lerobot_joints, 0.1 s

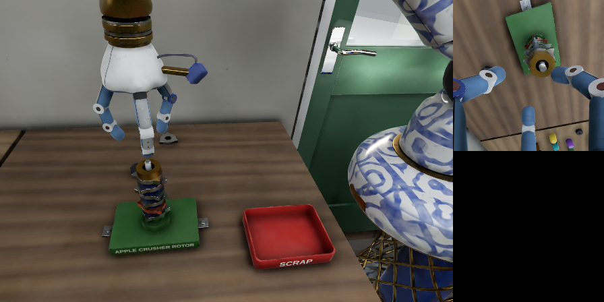R joints 25 48 44 70 -32 74 -26, 626 -10 207, 1 1 -100, 72 69 1, 61, tips 0 -39 147, 33 19 146, -34 19 146. Torso joints 568. Base. Camera 562 390 478, -15 -78 -61, -99 14 6
{"j1.pos": 25.1, "j2.pos": 48.0, "j3.pos": 44.3, "j4.pos": 69.7, "j5.pos": -32.3, "j6.pos": 74.0, "j7.pos": -26.3, "grip.pos": 43, "thumb_x.pos": 0.0, "thumb_y.pos": -39.0, "thumb_z.pos": 146.5, "index_x.pos": 33.2, "index_y.pos": 19.2, "index_z.pos": 146.2, "middle_x.pos": -33.6, "middle_y.pos": 19.3, "middle_z.pos": 146.4, "t1.pos": 568.4, "forward.pos": 0.0, "left.pos": 0.0, "turn_left.pos": 0.0}

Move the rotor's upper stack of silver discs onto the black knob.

{"j1.pos": 23.5, "j2.pos": 47.4, "j3.pos": 43.0, "j4.pos": 72.6, "j5.pos": -31.7, "j6.pos": 71.2, "j7.pos": -19.9, "grip.pos": 43, "thumb_x.pos": 0.0, "thumb_y.pos": -39.1, "thumb_z.pos": 146.5, "index_x.pos": 33.2, "index_y.pos": 19.3, "index_z.pos": 146.1, "middle_x.pos": -33.6, "middle_y.pos": 19.6, "middle_z.pos": 146.0, "t1.pos": 568.4, "forward.pos": 0.0, "left.pos": 0.0, "turn_left.pos": 0.0}
